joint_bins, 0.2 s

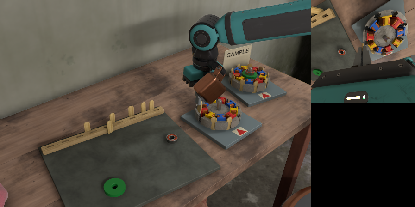R joints 41 -1 111 0 70 -141, 485 -373 109, 1 0 -100, -99 -16 -1, 3. Camera 855 439 710, -22 -79 -57, -96 27 0

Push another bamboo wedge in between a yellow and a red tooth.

128 128 129 127 128 122 0
